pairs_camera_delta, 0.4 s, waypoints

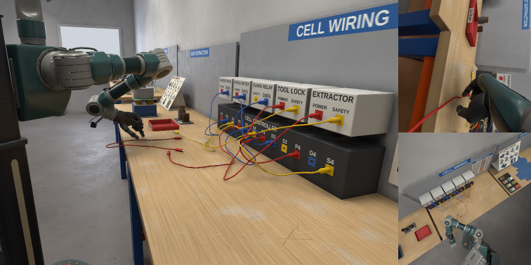R -269 13 1170, 67 73 -14, 44 -23 87, 13, tips 15 27 124, 15 66 126, 6 44 74, -10 40 66, -22 40 59. Base. Camera 339, 1 -97 -25

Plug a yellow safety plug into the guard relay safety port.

position x=+5 y=-14 z=-1 rotation rx=-0.1 ry=-2.7 rz=-0.7 grip=-1 thumb thumb_x=+0 thumb_y=+0 thumb_z=+0 index index_x=+0 index_y=+0 index_z=+0 middle middle_x=+0 middle_y=+0 middle_z=+0 ring ring_x=+0 ring_y=+0 ring_z=+0 little little_x=+1 little_y=+0 little_z=+1 | base forward=+0 left=+0 turn_left=+0.0
